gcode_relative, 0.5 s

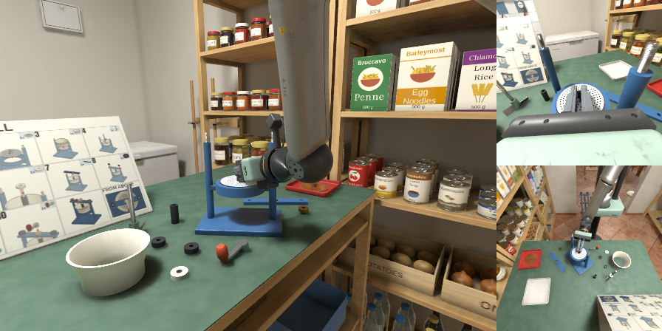R 588 -239 138, 93 -24 -27, -25 -97 0, 7. Base. Camera 166 212 292, 65 -73 -22, -75 -66 -2

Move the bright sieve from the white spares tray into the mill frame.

G91 G1 X-0.1 Y0.5 Z-1.7 A0.2 B0.2 C0.6 S0.0
